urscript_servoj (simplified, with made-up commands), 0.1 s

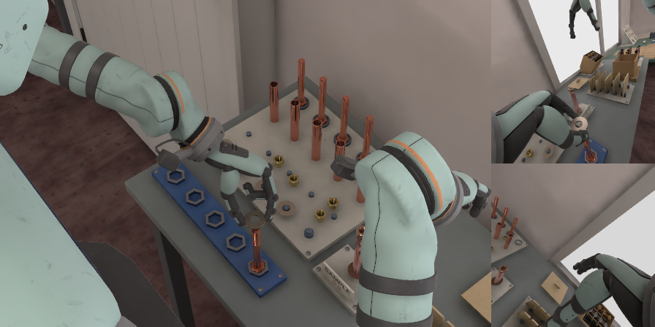R joints 31 13 -18 121 62 -142 86, 448 -130 269, 0 0 -100, 100 0 0, 81, tips 13 -10 103, 18 89 104, 3 90 105. L joints 29 57 -59 118 61 -38 53, 348 92 135, -21 -45 -87, -87 50 -5, 14, tips 14 -20 104, 13 -57 106, 5 -37 58. Torso joints 376. Base. Camera 2 -404 998, 35 52 -78, 80 -60 -4
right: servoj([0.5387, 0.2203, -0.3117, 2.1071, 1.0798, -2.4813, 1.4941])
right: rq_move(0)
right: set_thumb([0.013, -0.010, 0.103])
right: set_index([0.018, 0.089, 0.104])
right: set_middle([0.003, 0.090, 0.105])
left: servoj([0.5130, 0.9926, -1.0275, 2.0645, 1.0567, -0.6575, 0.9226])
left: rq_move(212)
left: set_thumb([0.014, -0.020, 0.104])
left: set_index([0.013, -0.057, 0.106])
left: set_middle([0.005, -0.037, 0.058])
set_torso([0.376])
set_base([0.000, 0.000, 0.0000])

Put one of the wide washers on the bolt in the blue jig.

left: servoj([0.5095, 0.9875, -1.0350, 2.0503, 1.0570, -0.6437, 0.9036])
left: rq_move(255)
left: set_thumb([0.014, -0.026, 0.103])
left: set_index([0.013, -0.051, 0.105])
set_base([0.000, 0.000, 0.0001])
